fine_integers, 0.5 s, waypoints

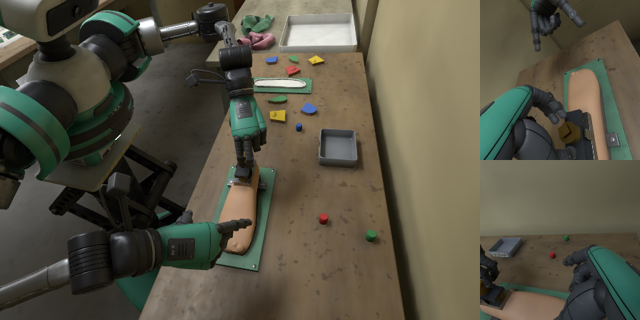R 470 -245 154, 2 77 -64, 100 -2 0, 72, tips 15 -12 123, 15 106 124, 6 43 75, -10 40 67, -21 39 59. L 476 -42 126, 0 -1 -100, -35 94 -1, 40, tips 15 -19 124, 23 -74 125, 6 -74 125, -10 -40 63, -21 -39 57. Base. Camera 626 -513 595, -23 68 -70, 97 22 -11
47031,-24513,15369,-17194,-16874,-8044,7167,1511,-1229,12299,1539,10553,12377,582,4324,7477,-986,3973,6653,-2093,3937,5944,47589,-4211,12628,5513,-30906,125,4020,1515,-1890,12431,2333,-7421,12548,630,-7399,12538,-965,-3952,6288,-2124,-3918,5688,0,0,0

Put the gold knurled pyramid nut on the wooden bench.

47017,-24510,15391,-17194,-16876,-8043,7168,1492,-1200,12307,1546,10565,12408,580,4322,7466,-992,3973,6634,-2067,3941,5939,47369,-4398,11791,1861,-31325,241,3900,1525,-2054,12437,2330,-7270,12550,627,-7391,12496,-967,-3970,6596,-2128,-3927,5995,5,0,-2
